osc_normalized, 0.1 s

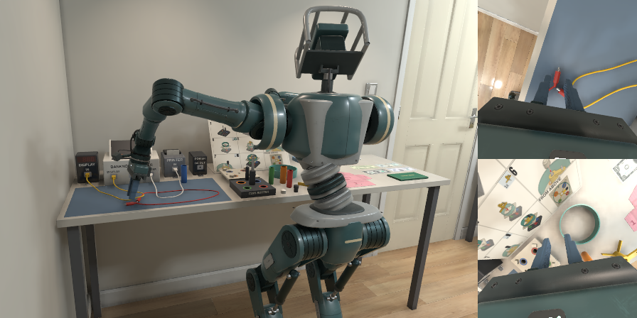R 483 -18 184, 23 -13 -96, -49 -87 0, 28. L 246 632 41, -3 26 -96, 99 15 0, 27. Base. Camera -909 644 460, 91 -33 -24, -33 -94 3

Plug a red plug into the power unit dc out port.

[0.000, 0.000, 0.000, 0.000, 0.000, 0.000, 0.50, 0.000, 0.003, -0.045, -0.002, 0.000, -0.004, 0.50, 0.000, 0.000, 0.000]
